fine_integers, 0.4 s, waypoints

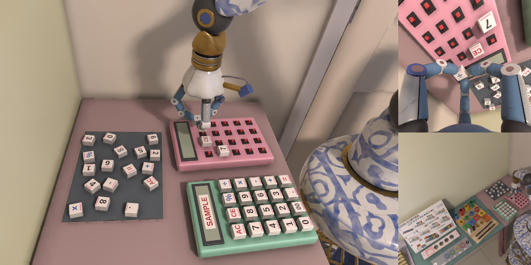R 455 -131 66, -1 1 -100, 83 56 0, 23, tips 0 -21 133, 16 9 132, -17 10 133. Base. Camera 561 385 505, -16 -73 -67, -99 11 11
45510,-13139,6576,-14697,-27670,-67,2293,0,-2094,13271,1555,891,13170,-1670,1013,13256,0,0,0

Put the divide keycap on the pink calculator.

44361,-15427,5982,-14807,-27586,66,2026,0,-1862,13157,1594,916,13174,-1524,777,13152,7,-8,-4
